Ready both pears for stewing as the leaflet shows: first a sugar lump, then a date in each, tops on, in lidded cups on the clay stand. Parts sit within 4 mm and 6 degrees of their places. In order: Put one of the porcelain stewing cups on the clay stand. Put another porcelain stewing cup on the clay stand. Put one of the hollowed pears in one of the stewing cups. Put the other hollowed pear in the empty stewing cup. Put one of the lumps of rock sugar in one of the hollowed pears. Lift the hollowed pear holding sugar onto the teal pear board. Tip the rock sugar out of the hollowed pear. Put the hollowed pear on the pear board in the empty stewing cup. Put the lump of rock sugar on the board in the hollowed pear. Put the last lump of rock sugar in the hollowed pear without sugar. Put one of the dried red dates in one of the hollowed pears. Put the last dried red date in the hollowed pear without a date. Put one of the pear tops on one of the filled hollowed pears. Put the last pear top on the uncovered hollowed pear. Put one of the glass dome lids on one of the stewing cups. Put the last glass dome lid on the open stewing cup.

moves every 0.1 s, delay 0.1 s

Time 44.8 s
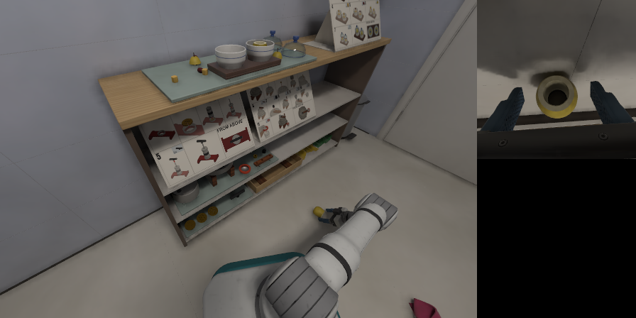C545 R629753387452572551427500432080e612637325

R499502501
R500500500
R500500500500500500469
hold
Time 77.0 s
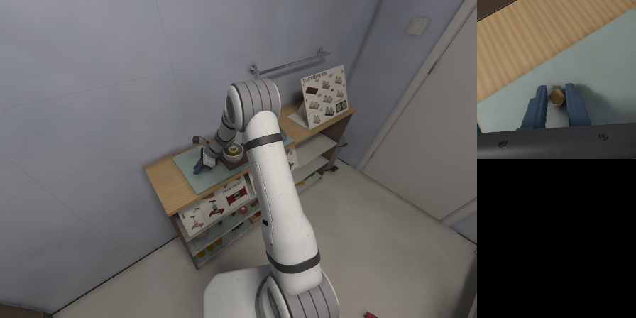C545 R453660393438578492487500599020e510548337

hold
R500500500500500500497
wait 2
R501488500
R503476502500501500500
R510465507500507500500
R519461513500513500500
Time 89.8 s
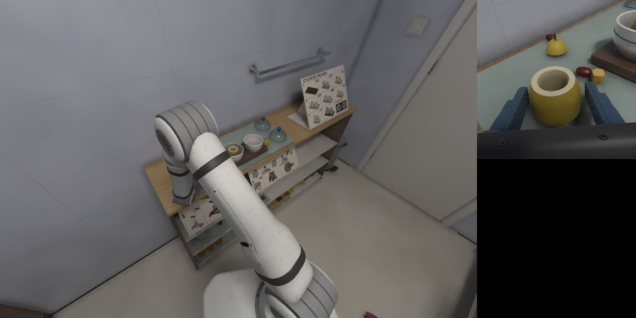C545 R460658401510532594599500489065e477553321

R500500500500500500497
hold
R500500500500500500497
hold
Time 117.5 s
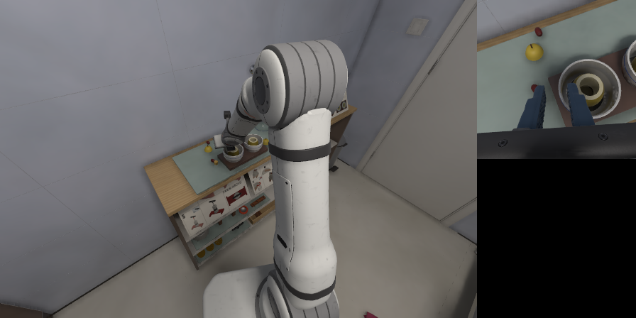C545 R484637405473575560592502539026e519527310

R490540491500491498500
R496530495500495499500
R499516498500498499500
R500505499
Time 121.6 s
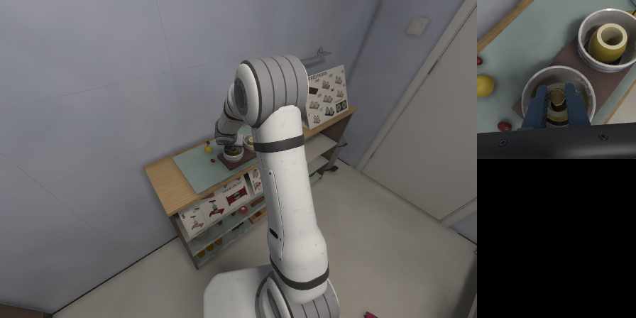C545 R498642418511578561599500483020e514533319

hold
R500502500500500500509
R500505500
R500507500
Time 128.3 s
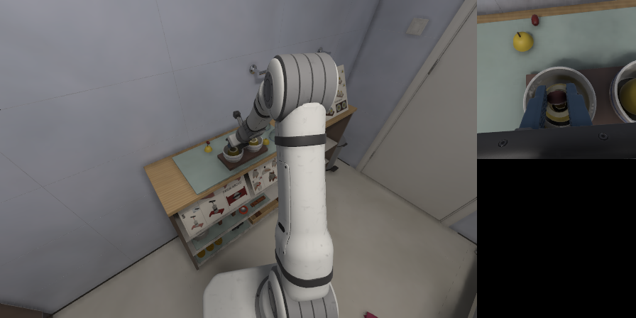C545 R496642417463578550581500559023e526532321

R500500500
hold
R500500500500500500496
R499503500500500500509
R499506500
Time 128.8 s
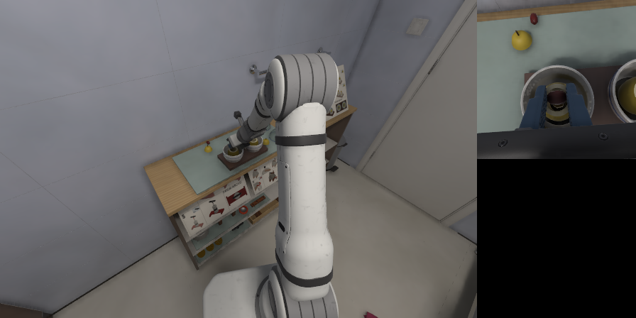C545 R496642418463578550581500559023e526532322

R500507500
R500506500500500500510
R500503500501500500507
R500501500501500500503
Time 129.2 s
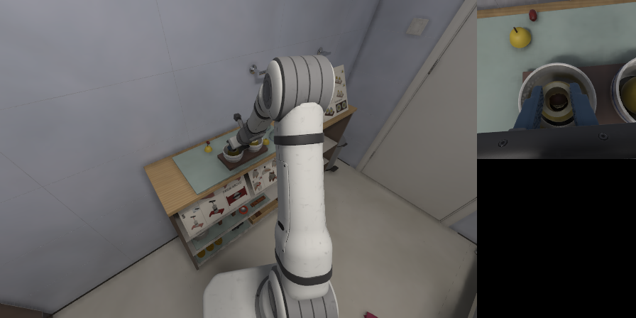C545 R496645418463578551581500559032e526534323

R500499500500500500500
hold
hold
R500500499
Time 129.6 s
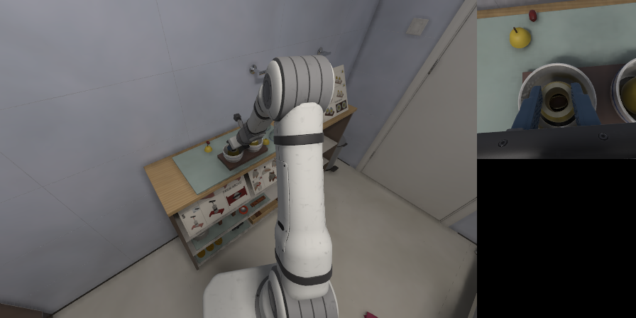C545 R496645418463578551581500559034e526534323

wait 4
R500500500500500500525
hold
hold
hold
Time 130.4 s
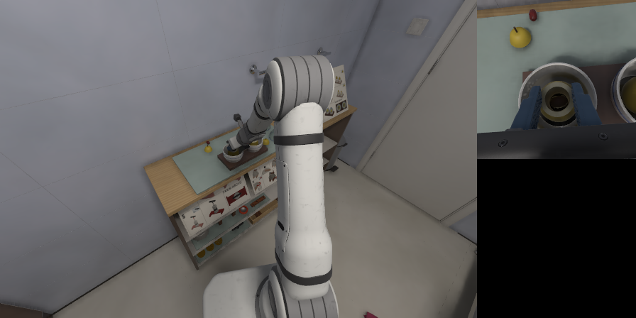C545 R496645417463578550581500559045e526534323

hold
hold
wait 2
R500502500
R500506500
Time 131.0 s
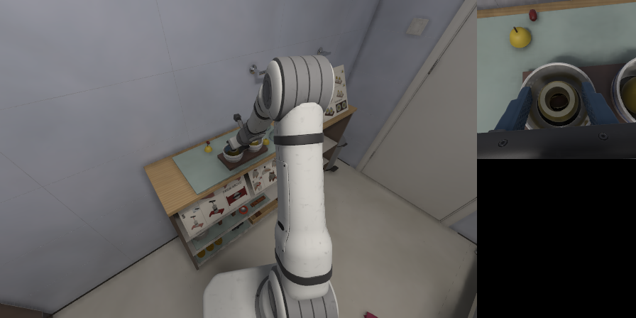C545 R496645418463578551581500559059e526534324

R500509500499500499500
R500510499
R500507499
hold
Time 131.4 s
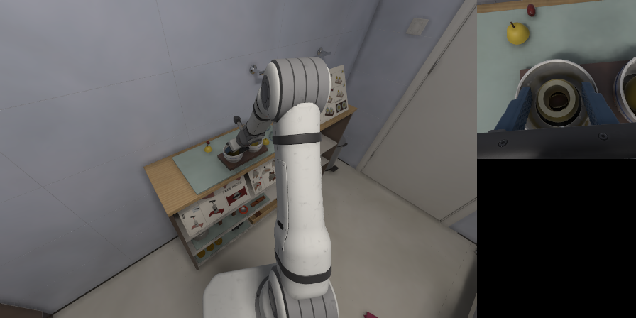C545 R496648417464579550581500559059e525535325

hold
R500500500
R500500500500500500490
hold
hold
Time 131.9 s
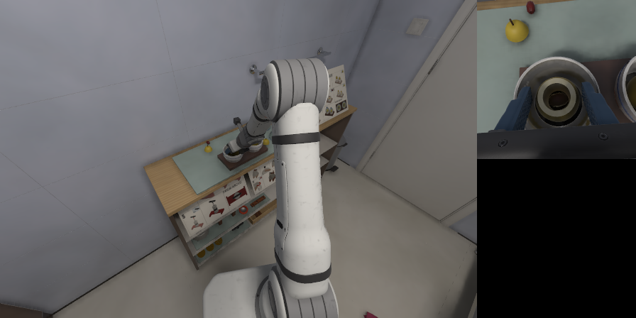C545 R496649417464579550581500559053e525535326

hold
R500499500
R500497500
R500497501500502500500
R501498501500505500500
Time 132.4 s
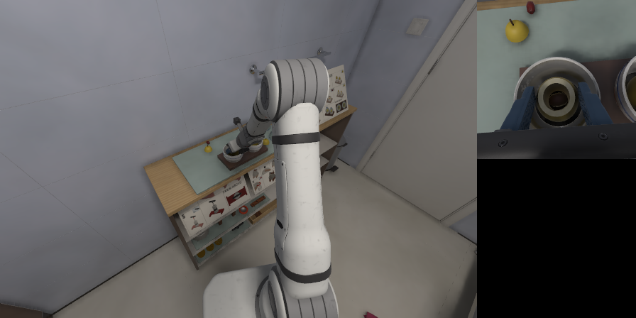C545 R496649417464579550581500559051e525535325

R501499500500506500500
R500500500
R500501500500501500509
hold
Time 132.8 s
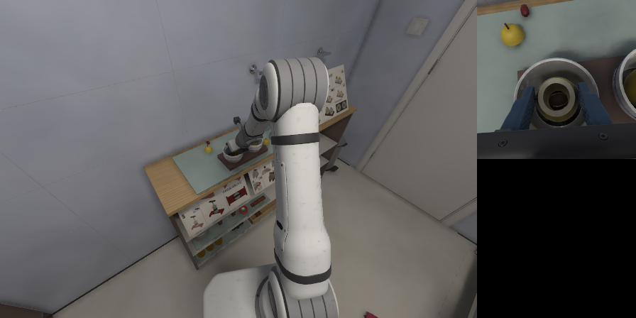C545 R496649418467579552585500553051e524535325

hold
hold
hold
hold
R500489500
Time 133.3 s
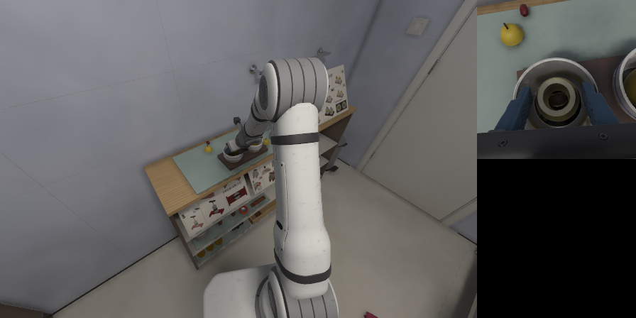C545 R496649418467579552585500553060e524535325

R498479501500500500474
R490476507501499500500
R480482516501498501500
R470493525501497501500
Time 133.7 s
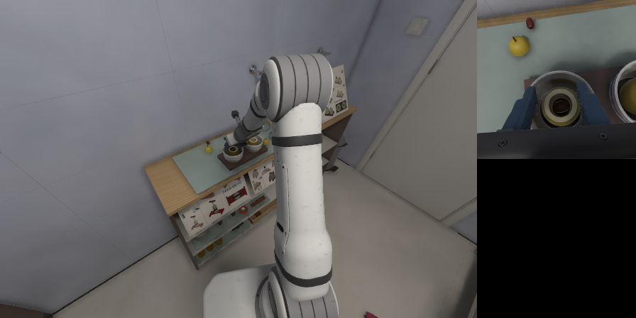C545 R492640421466578552584500554039e523533323

R463503530501495501500
R460510531502494501500
R461513531502494501500
R464517529502494502500
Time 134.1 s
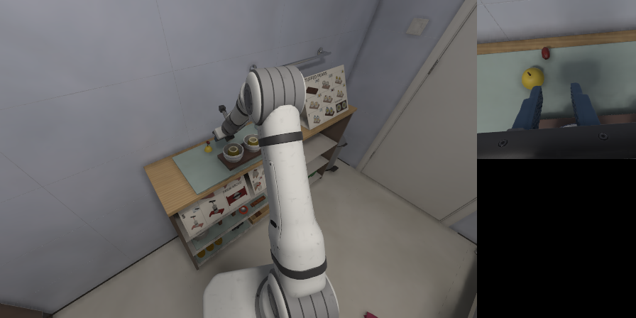C545 R476644435461577551579500561034e516543333

R467522526502495502500
R478522518501497501500
R488518509501498501500
R496510503
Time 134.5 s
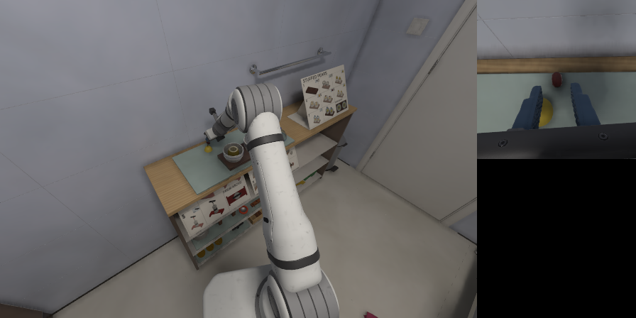C545 R466652442458576549576500565034e512552341

hold
hold
hold
R497505504500502500500
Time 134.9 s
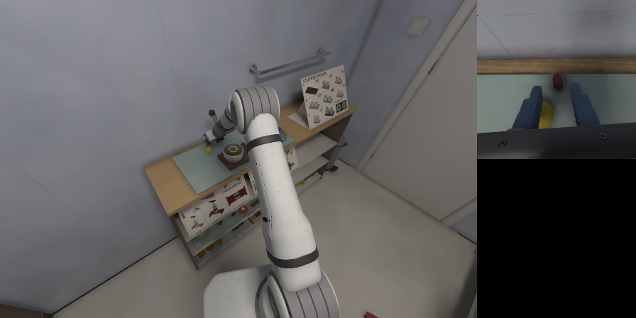C545 R466653443457575550576500565034e511554342

R493511508500504500500
R491515510500504500500
R491515510500503500500
R493513509500502500500
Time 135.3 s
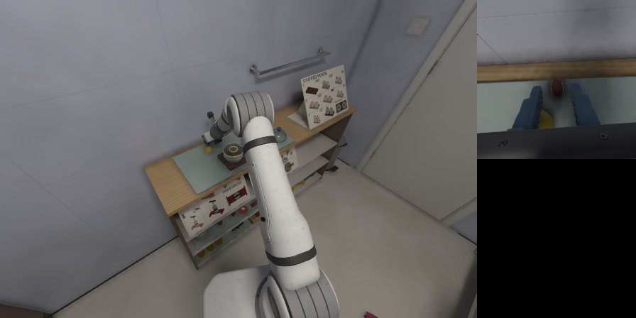C545 R463658446459575552579500562034e509558345

R495510507
R497504504
hold
hold
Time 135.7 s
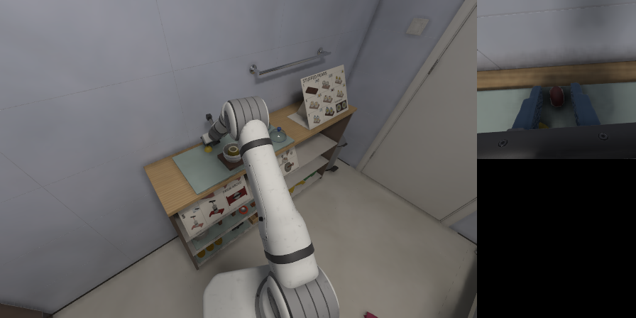C545 R461662449460575552579500561034e507563347

R501499500500500500478
hold
hold
hold
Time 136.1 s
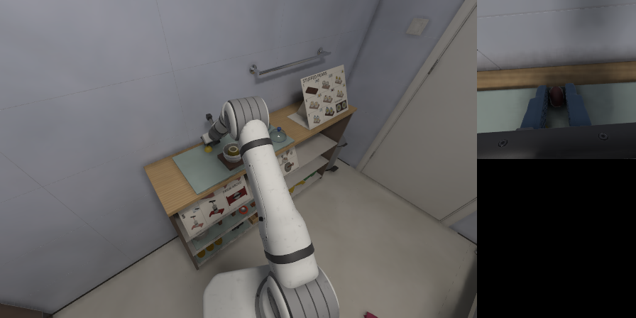C545 R461662449460575552579500561017e507563347

hold
hold
R501488499501501500500
R504476499501503501500
R511470499503508503500
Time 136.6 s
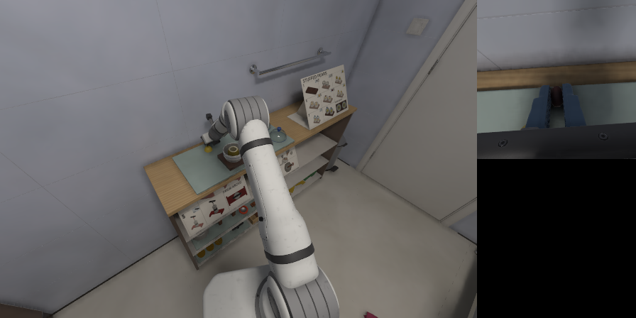C545 R461658449460575553580500560014e508559345

R520473499504514504500
R525478497503518503500
R527484496502519502500
R526489496502519502500
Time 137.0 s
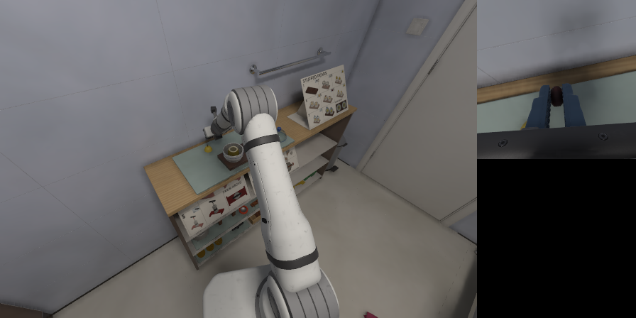C545 R469649448468571563590502544014e510552340

R526493496502519501500
R526494496503519501500
R526495496503519501500
R525495496503519501500
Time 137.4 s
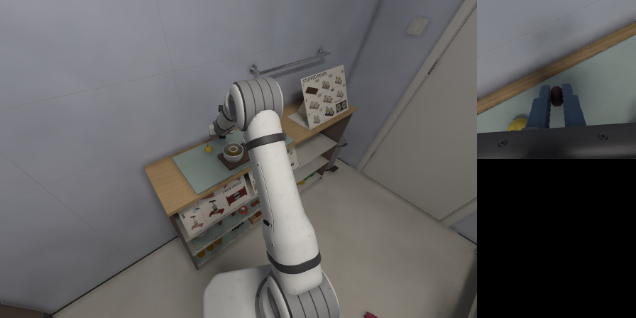C545 R481644446487567573599503514014e511546335

R525495496503519501500
R525496495503519501500
R525496495503520500500
R524496495502520500500
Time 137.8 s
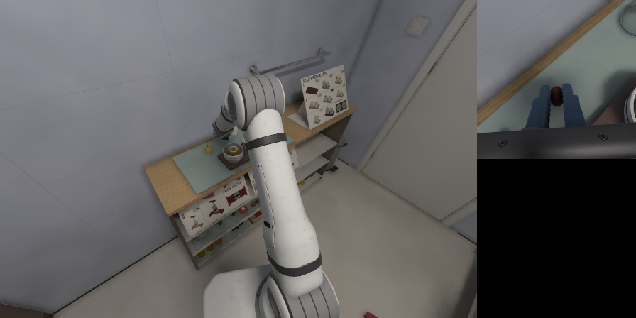C545 R491642445505564576599505489014e510545333

R524496495501519500500
R525496495500519500500
R525496494499519499500
R524497493498519500500
